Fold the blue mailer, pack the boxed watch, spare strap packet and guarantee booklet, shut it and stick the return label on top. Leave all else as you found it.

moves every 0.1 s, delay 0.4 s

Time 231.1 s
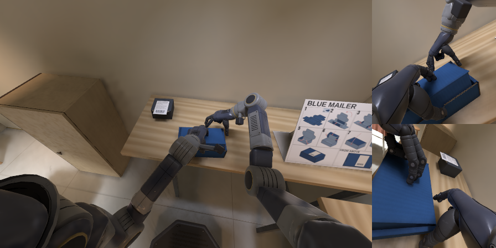C549 R539645363492599491413497550096t515488623i524603625m507606626r490540565l478539560e559613285 L520637336525595516483521404075t516498624i524410626m507407625r490459564l478461558e452636259

R511494504501501500500 L499508499m499503502
R522489507501501501500t500502501i501500500m500497500 Lt500499500i500502500m499505502
R526487501503500502500i501500500 L498503499499500502500t500495500i500501500m499504501
R526487493505498503500t500505501i500498500m500496500 L495497499500499504500t500489501i500504501m499507501r500500498l500500498
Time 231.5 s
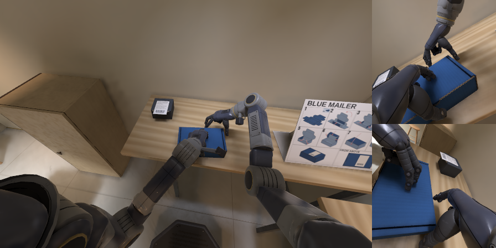C549 R539645363492599491413497550096t515488623i524603625m507606626r490540565l478539560e559613285 L520641336524596515483520403077t515498624i524408626m507405624r490459565l479461559e451636257

R526487488506498504500t500501500i499501500m499500500 L492486499504498506500t501479500i499509501m499512500r500500497
R525485487506499504500t500509502i499497500m500495500r500501499l501500499 L490474498508497507500t501477498i499512500m500513499l501500497
R525486487506499504500t500503500i500502499m500497500r500501501l501500500 L489470497509497507500t502473495i499515499m500515498r500500497l501499497
R525487487505498504500t500506500i500500499m500496500 L489472498508498507500t501484496i500512498m500511498l501500498
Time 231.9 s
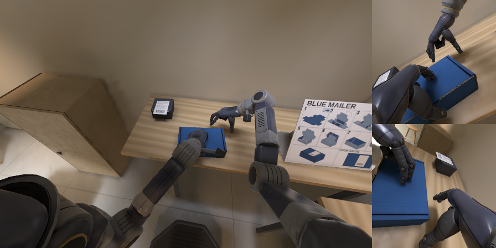C549 R547641365490599494414495550096t515489623i524602626m507604626r490540565l478539560e562611286 L520641335523596517482521404075t515497624i524409626m507405625r490459566l479461559e451636257

R525487488505498504500i501503498m500496499 L492479499506498506500t500498499i500504499m500505499r500500499l501500500
R524488489505498503500t500502500i501499498m500495500 L495487499504499504500t498516503i501494500m500495501r500500502l500500502
R518490491504499502500t500503500i501501499m500499500 L497494499t498525504i501488501m500490502l500500502
R511493494503499502500t500512501i500501500m500496501r500500498l500500499 L498498499501500500500t499521503r500500502
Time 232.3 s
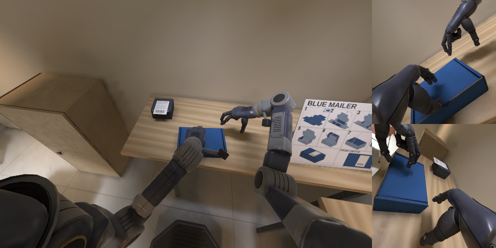C549 R560635360483599504413483547086t515497625i523596627m506600626r490540565l479539559e568614282 L515630335511595528484530406030t517468622i523424626m506422624r490459562l479460556e453636259

R504496497t500501500i500502499m500498500r500499500l499500500 Lt500512501r500500502l500500502
Rt500502500i500500499 Lr500500502
Rt500506500i500495500m500496500r500500498l500500499 Lr500500502l500500502
Rt500496500i500502498m500501500r499500500l501500500
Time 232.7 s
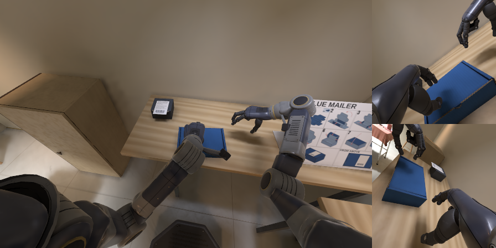C549 R569630356479597510413476543081t515500624i524595626m506596625r490541566l479539560e571614280 L512625335506594533483534407049t515483624i524419626m506418625r490459563l479460557e453635260

Rt500499500i500509498m500499500 B500501500
Rt500493499i500505497m500502499l500500501 B496508497
Ri500499499m500501500r500500501 B490520491
Ri500497499 B484534485
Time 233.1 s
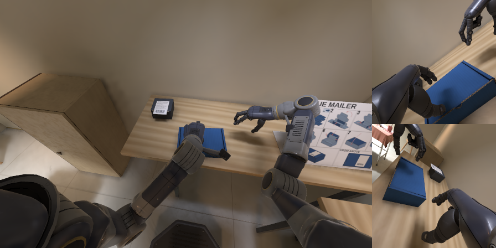C549 R570630355478597511413475543070t515507625i523591628m506592625r490540565l478539559e572614280 L512625335506594534483534407059t515490625i524416626m506416625r490459565l479461559e453635260

Ri500498499 L494498497 B479544481
Ri500499500 B477549479
B477548480
R503501500 B480542482
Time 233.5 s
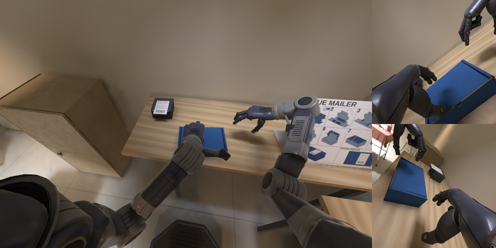C549 R569630355478597511413475543079t515500624i523596626m506594625r490540566l478539560e567614278 L511626335506594533483534407059t515490625i524416626m506416625r490459566l479461560e448635259

B484533485
B490520491
B497507497
hold
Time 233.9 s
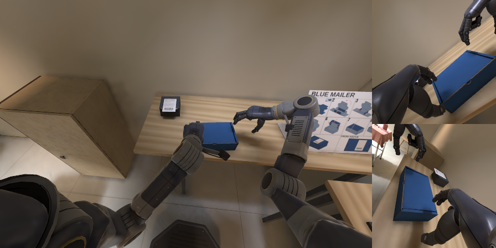C549 R570629356478597511413476542079t515500624i523594626m506594625r490540566l478539560e571614280 L513625335507594534484534407059t515490625i524416626m506416625r490459566l479461560e453635260

hold
hold
hold
hold
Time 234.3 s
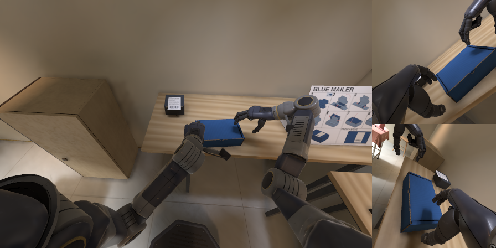C549 R571629356478597511413476543079t515500624i523594626m506594625r490540566l478539560e574614281 L513625336507594534483534408059t515490625i524416626m506416625r490459566l479461560e455635261

hold
hold
hold
hold
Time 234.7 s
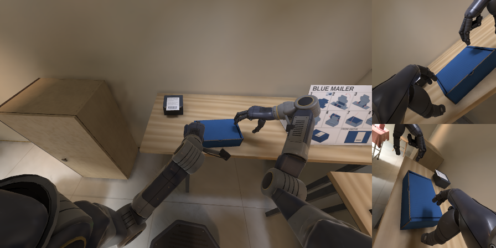C549 R570630355478597511413476543079t515500624i523594626m506594625r490540566l478539560e572614280 L513625335506594534483534407059t515490625i524416626m506416625r490459566l479461560e453635260

R499499501t500502501 L500499503501500500500m500501500
R499499503t500508501i500498500m500497500r500501499l501500499 L502499510t500495500i499502500m500503500r500500499l500500499
R499499504500499500500t500505500r500501500l501500500 L505499520503499500500t500499500i500501500m500501500r500501500l500501500
R499500505i500496500m500495500 L507499529505499499500t500491499i500504499m500504499r500500499l500500499
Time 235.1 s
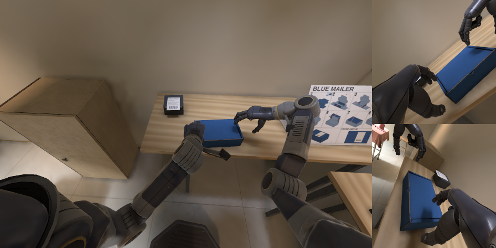C549 R570630355478597511413476543079t515500624i523594626m506594625r490540566l478539560e572614280 L513625335506594533483534407059t515490625i524416626m506416625r490459566l479461560e453635260

R499500505t500502500m500495500 L509499538506499499500t500499500i500501500m500501500r500500501l500500501
R499499504t500504500i500493500m500495500 L511498544506499499500t500490499i500505500m500506500r500500499l500500499
R499499504500499500500i500496500m500495500 L511498546507498499500t500501500i500502500m500502501r500500501l500500501
R499499505t500503500i500493500m500495500 L511498546507498499500t500494499i500504500m500502500r499500500l501500500
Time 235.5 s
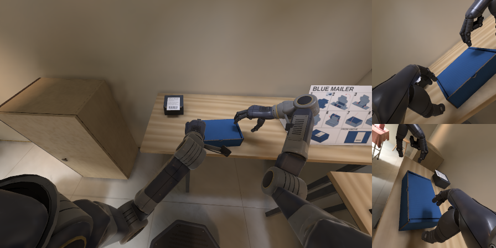C549 R570630357478597511413475542071t515506625i523593626m506592625r490540566l479539559e572612282 L515625342506593537484537409055t515488625i524417626m506418625r490460565l479461559e455634265

R499499505t500504500i500496500m500495500 L511498546507499499500t500501500m500501500r500500501
R499499504t500504500i500496500m500495500 L512498546507499499500t500494499i500503499m500503499r500500499
R499499504500499499500i500496500m500495500 L512498546507499499500t499500500i500503500m500503500r500500501
R499499504t500504500i500496500m500495500 L511498544508499499500t500495500i500503500r500500499
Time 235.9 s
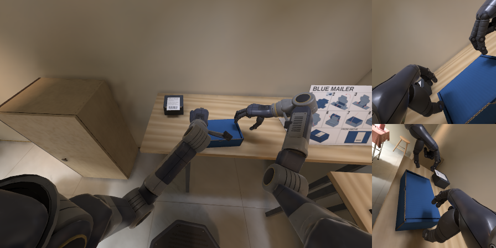C549 R570630359478597510412475541063t515508625i523587626m506586625r490541566l479539560e573611283 L519625360506590544486544411045t515481624i524421625m506422625r490460565l478461559e459632272

R499499504t500504500i500495500m500495500 L506499538508498499500t501487498i499507500m500506499r500500498l500500498
R499499505501499500500t500504500i500495500m500495500 L499501530508498499500t500501500i500501500m500502500r500500501l500500501
R499499504t500504500i500495500m500495500 L490503517510498499500t500495499i500504499m500504499r500500499l500500499
R499499504t500504500i500494500m500495500 L481505505511498499500t499504501i501501500m500501501r500500501l500500501
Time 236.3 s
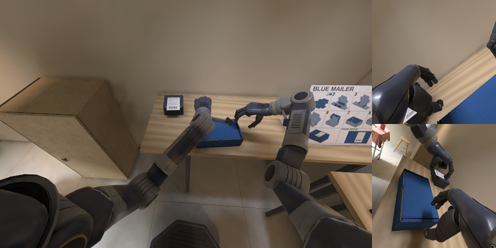C549 R570630362478597510412476540052t515513625i523581626m506579626r490541566l479539560e573608285 L525624383506584553488554416039t515479624i524425625m506425625r490460566l479461559e465624286

R498498504500500500500t500504500i500494500m500496500 L471509492512498499500t500499500i500502500
R498498504500499500500t500504500i500494500m500495500 L463510482512498498500t500492499i500504500m500503500r500500498l500500499
R499499504t500505500i500495500m500496500 L459512476512497498500t500500501i500499500m500501500r500500501l500500501
R499499504t500505500i500494500m500495500 L457512475513497499500t500493499i500503500m500504499r500500499l500500499
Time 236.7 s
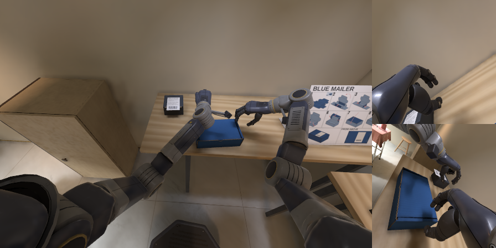C549 R570630364478597510411476539042t515517625i523575626m506573625r490541566l479539560e574606286 L523625395504577564492564424030t515474623i523429625m506429624r490460565l479461559e464624286

R499500504t500505500m500496500 L456513478513497499500t500504501i500501500m500502500r500500502l500500501
R499499504500499500500t500505500 L456514483512497499500t500498500r500499500
Rt500504499i500497499m500498499 L458516492511497499500t500504501m500501501r500500501
Rt500509498i500495499m500495499r500500497l500500498 L461517499510498499500t500498500i500501500m500501500
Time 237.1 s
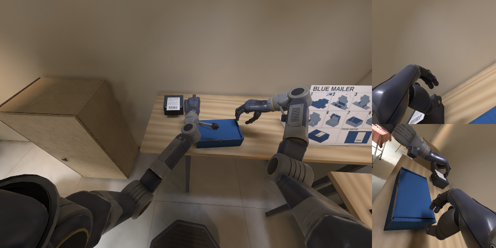C549 R570630367478597510411476538032t515522625i523569626m506568626r490541566l479539560e575604288 L510629389504565575495576435023t515470623i524432625m506431625r490460564l479461559e456631274

R500500499t500502500i501500500m501500500r500499500l500499500 L470513501507499500500t500502500m500501500
Ri500502500m500501500l500500501 L481508501505499500500t500502500
Rl500500501 L491503500
Rm500501500
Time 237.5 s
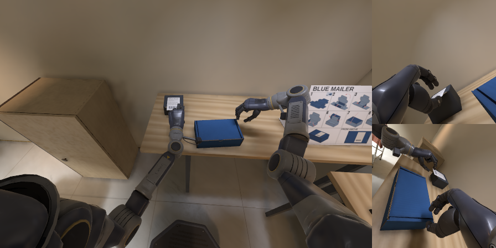C549 R570630369478597509411476538020t515528624i523563625m506564625r490541566l479539560e575601290 L488636383501549587499587451023t515471624i524433625m506433625r490460566l478461559e448636257

Rr500501500
hold
hold
hold
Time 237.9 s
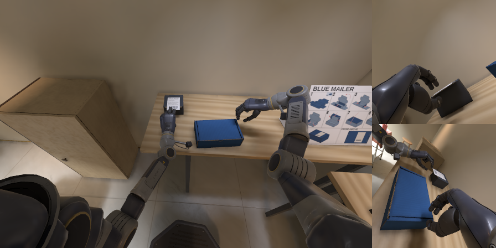C549 R570630369478597509411476538019t515529624i523564625m506564625r490540566l479539560e575601290 L481639384500544590500590456024t515473624i524434625m506434625r490460566l478461560e447636255

L499499500
hold
L499499499
L499499499
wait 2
L499499504t500498500
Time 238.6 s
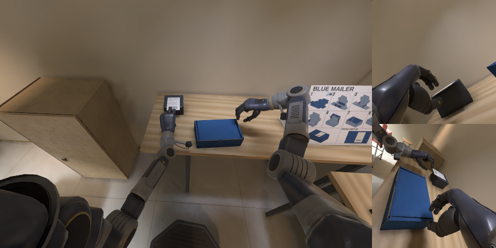C549 R570630369478597509411476538020t515529624i523564625m506564625r490540566l479539560e575601290 L481638384500544590500590456024t515473624i524434625m506434625r490460566l478461560e447636256

L499499510t500494499i500502500m500502499r500500498l501500498
L499500516500501500500t500499500i500499500m501500500r499500500l501500500
L500501519t500496499i500501500m500502500r500500499l500500499
L499501520t500501500i500499500m500499500r500500501l500500501
L499500518500501500500t500497500i500502500m500501500r500500499l500500499
L499499512t500500501i500503501m500503501r500500501l500500501
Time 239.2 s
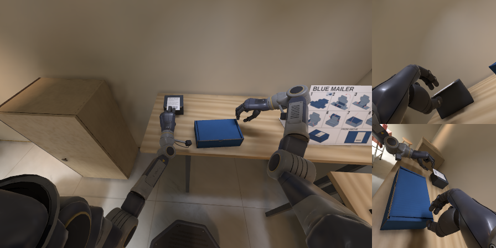C549 R570630369478597509411476538020t515529624i523564625m506564625r490540566l479539560e575601290 L481638386500544590500590456022t515471624i524434625m506434625r490460566l478461559e447636258

L500499506m500503501
Lt500499500i500501500m500501500
Lt500492498i500504498m500503498r500499498l501500498
L499500499t500497500i500506500m500505500r500499500l501500500
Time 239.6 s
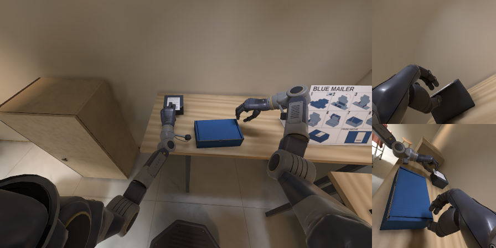C549 R570630368478597509411476538020t515529624i523564625m506564625r490540566l479539560e575601290 L481639396501544590499590456019t515469624i524435625m506435625r490460565l479461559e446634268

Lt500498500i500504500m500504500r500500501
Lt500500501i500503501m500503501l500500501
Lt500498501i500505500m500505500
Lt500497500
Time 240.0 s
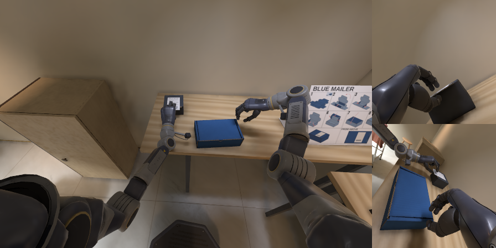C549 R570630368478597509411476538020t515529624i523564625m506564625r490540566l479539560e575602290 L481639397501544590499590456015t515467624i524438625m506437625r490460566l478461559e447633269

Lt500496500i500506500m500505500
Lt500495500i500505500m500505500
Lt500499500i500501500m500501500
Lt500495498i499503498m500502498r500500499
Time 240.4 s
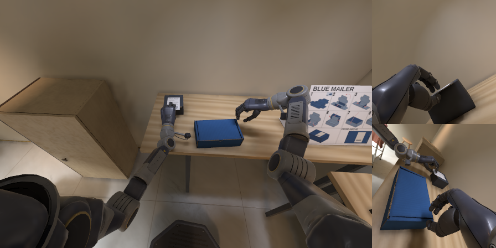C549 R570630368478597509411476538020t515529624i523564625m506564625r490540566l479539560e575601290 L481639397501544590499590456005t515464624i524444626m506444625r490460566l479461560e446633269

Lt501491496i498505497m499503497r500500497l500500497
Lt501489496i498506497m499505497l501500497
Lr500500497
Lr500500497l501499497
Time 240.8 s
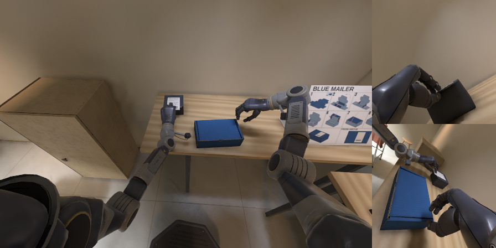C549 R570630369478597509411476538020t515529624i523564625m506564625r490540566l479539560e575601290 L481639397501544590499590456001t515463625i524447626m507446626r490460566l479461560e446633269

Li499507498r500500497
Lr500500497
L500499499r500500497l500500498
L500494498l500500498
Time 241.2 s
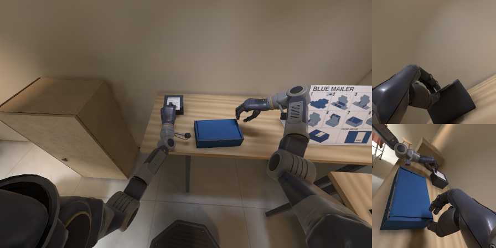C549 R570630368478597509411476538020t515529624i523564625m506564625r490540566l479539560e575601290 L481639397501544590499590456000t515460624i523447625m506447625r490460563l479461557e446633269

L500487497r500499497l500500498
L500477495l500499498
L500467494
L502460494499500500500m500504498r499499499
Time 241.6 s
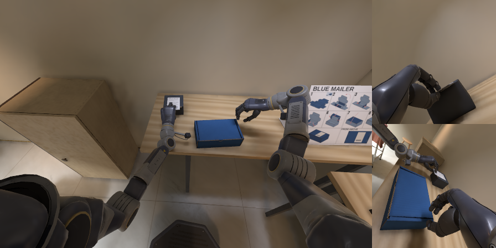C549 R570630368478597509411476538020t515529624i523564625m506564625r490540566l479539560e575601290 L481639397501544590499590456000t515460624i524447626m506447625r490460559l479460554e447633269

L508459494497500500500
L517469490495500500500
L525481485492499500500r500499499l500499499
L531488481490499500500e513499502
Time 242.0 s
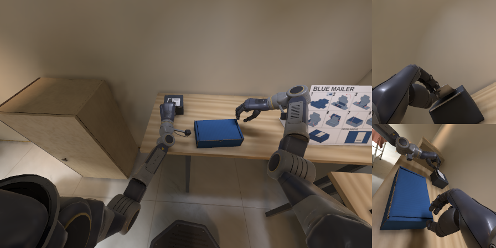C549 R570630368478597509411476538020t515529624i523564625m506564625r490540566l479539560e575602290 L481628396501544590499590456000t515459623i524448625m506448624r491459557l479459551e449634266

L538490477488499500500
L543492473487499501500
L545493472489500501500
L545495472493500500500
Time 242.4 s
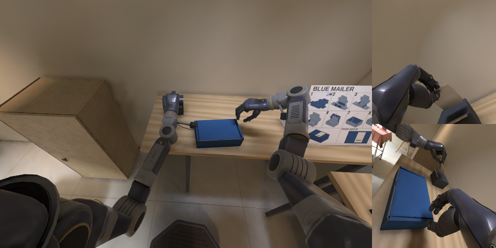C549 R570630368478597509411476538020t515529624i523564625m506564625r490540566l479539560e575601290 L490616390501553585500585447000t515459623i524448625m506448624r490458556l478458551e454634266

L544498472499499500500
L544501472504499500500
L545503471508499500500
L544505471511499500500
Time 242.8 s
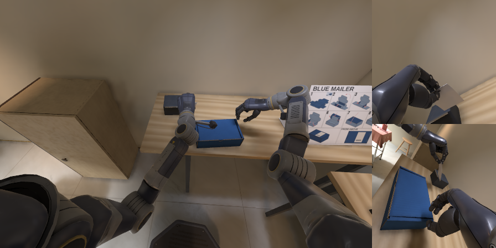C549 R570630368478597509411476538020t515529624i523564625m506564625r490540566l479539560e575601290 L509613378500566575500575434000t515459623i524448625m506448624r490458556l478458550e461632270

L544507471514499500500
L540510473514499500500
L530514479511500500500
L518518486506500500500
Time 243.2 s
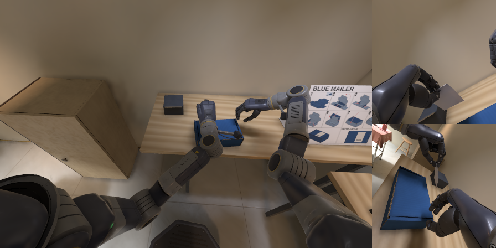C549 R570630368478597509411476538020t515529624i523564625m506564625r490540566l479539560e575601290 L529614366499560580501580440000t515459623i524448625m506448624r490458556l478458550e466631270

R498499499 L506517492502500500500
L500512496
L499506498
L499501499
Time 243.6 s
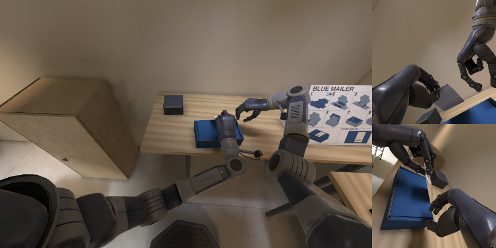C549 R570630369478597509411476538020t515529624i523564625m506564625r490540566l479539560e575601290 L545619356498545589501589455000t515459623i524448625m506448624r490458556l478458550e472629271

hold
hold
L498504498
R498499499 L499509496i498506497m500504499r500499500
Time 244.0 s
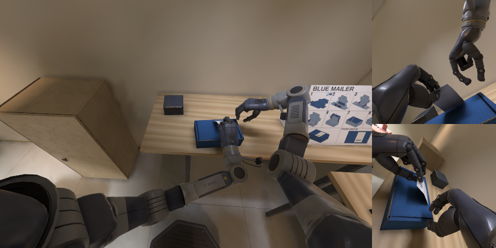C549 R570630369478597509411476538020t515529624i523564625m506564625r490540566l479539560e575601290 L546624355498544590501590456000t515459623i524448625m506448624r490458556l478458550e472629271

R494500499499500498500 L500513493
R489500498498500496500 L500514493
R480501497497500492500 L499514493
R472503496496500488500 L499513494
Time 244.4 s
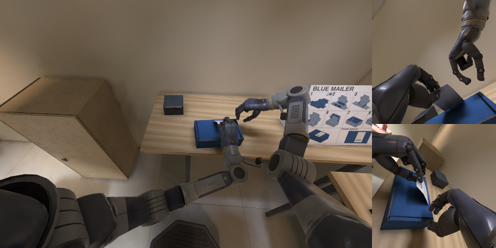C549 R570630369478597509411476538020t515529624i523564625m506564625r490540566l479539560e575601290 L546625354498544590501590456000t515459623i524448625m506448624r490458556l478458550e472629270

R468504496495500487500 L499511495
R468506496495500488500 L499508495
R473508497496500491500
R479512497498500495500
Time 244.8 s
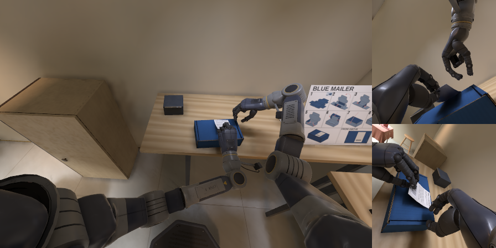C549 R564631368487599506409485538020t515529624i523564625m506564625r490540566l479539560e570604289 L546632352498544590501590456000t515459623i523449625m506448625r490457556l478458550e472630269

R487513498
R493512498
R497510498
R499508498
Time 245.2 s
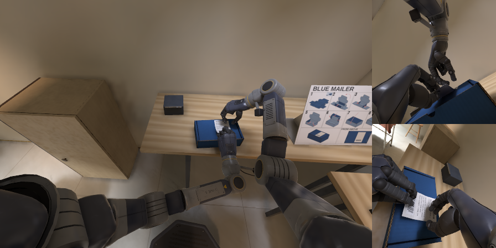C549 R552634366502600499408503539020t515529624i523564625m506564625r490540566l479539560e564607289 L546635350498544590501590456000t515459623i523449625m506448625r490457556l478458550e472630269

R500508498i501502501 L500499499
hold
hold
Lt500493498i499503499m500503498
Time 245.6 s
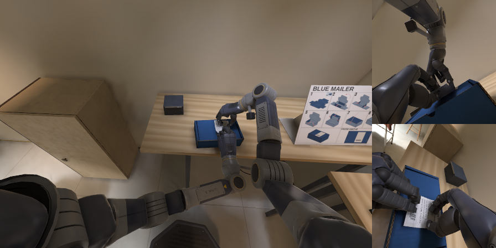C549 R549638367503600499408503539019t515529624i523563624m506564625r490540566l479539560e563608288 L546635351498544590501590456000t515460624i523449625m506448625r490457556l478458550e472630269

Rt499501500i501503502 Lt500498499i500501499m500501499
Rm500501501 Lt500501500i500499500m500499500
R500507498i501504502 Lt500502500i500498500m500497500
Lt500502499i500496500m500496500
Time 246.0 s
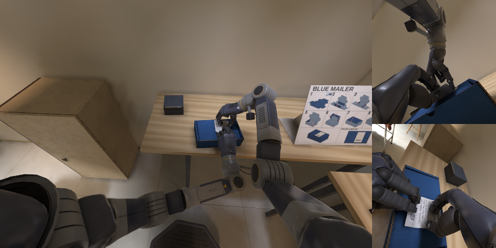C549 R549638367503600499408503539019t516529624i524563625m507564625r490540566l479539560e563608288 L546635351498544590501590456000t515460624i523449625m506448625r490457556l478458550e472630270

R500507498499500499500i500506501 Lt500503499i500495500m500495500
Ri500507501 Lt500506499i500491500m500492500r500502504l500502504
Lt500506500i500492501r500501504l500501503
Ri501508501m500502501 Lt501505500r500502507l501502506
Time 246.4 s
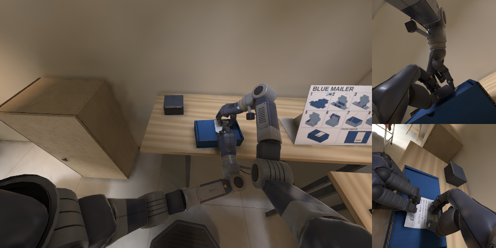C549 R549638367502600500408502539017t515530624i524561625m506564625r490540566l479539560e563608288 L546635351498544590501590456002t515464624i523448625m507446625r490457556l478458550e472630270

Rt500499500 Lt501503500l500501503
Ri501508502 Li501499500r500500503l500500502
Lr500500502l500500502
Rt501499500 Lt501500500r500500502
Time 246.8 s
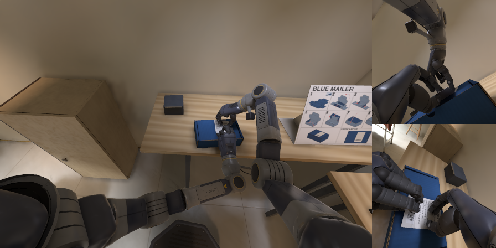C549 R549638367503600500408503539018t515530624i523562625m506564625r490540566l479539560e563608289 L547635351498544590501590456018t514471624i523439625m507438625r490458559l478459553e472630270

Ri501508502m500502502
R500507498 Lt501499500r500500502l500500502
Lt501499501
Rt500501500 Lt501498501
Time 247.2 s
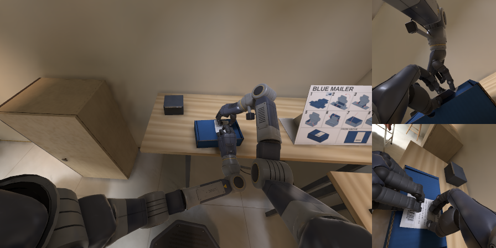C549 R549638367503600500408503539019t515529624i523563625m506564625r490540566l479539560e563608289 L547635351498544590501590456020t515473624i524437625m507438625r490459564l478460557e472630270

Ll501501501
Rm500503502
hold
hold
L500500497
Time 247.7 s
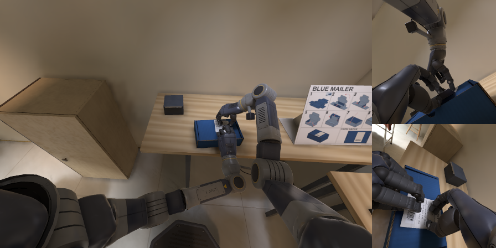C549 R549638367503600500408502539020t516529624i523564625m506564625r490540566l479539560e563608289 L547635351498544590501590456019t515471625i524437625m507438625r490459566l478460559e472630270

L500499493t501501500m500499500
L500498488
Ri501508502 L501496483t500501499i500498500m500497500
Ri501508502 L502494478
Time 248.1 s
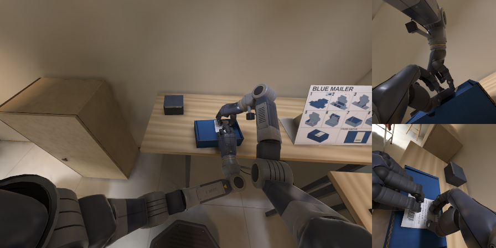C549 R549638367503600500408502539019t516530624i523564625m506564625r490540566l479539560e563608289 L547635351498544590501590456018t515471625i524437625m507438625r490459566l479461560e472630270

Rm500505502 L502494476t499501498i500496500m500497500
L501493476t499500498m500497500
L497495480t499501499i500497500m500497500
L496497487t499500500
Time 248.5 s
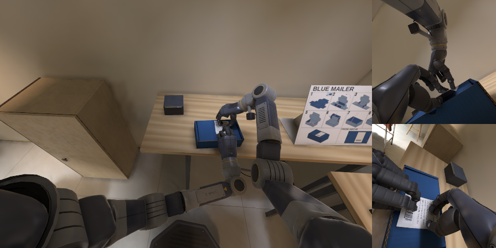C549 R549638366502600499408502539019t516530624i524564625m506563625r490540566l479539560e563609288 L546635346497544590501590456023t516474625i524436625m507436625r490459566l479461560e471630267

Ri501505501 L496498492t500500501
L497499496
hold
Ri500505501m500504501
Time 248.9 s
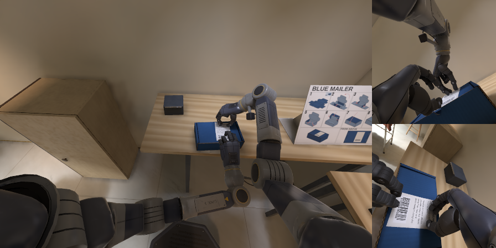C549 R549638367502600500408502539020t516530624i524566626m506564626r490540566l479539560e563608289 L546632338498544590501590456028t515475624i524433625m507432625r490459566l479461560e469632266

hold
Ri500504500
hold
L497500500498501500500t500501500i500499500m500499500
L491500501495501500500
Ri500503501 L483500502491501500500t500502500i500497500m500498500
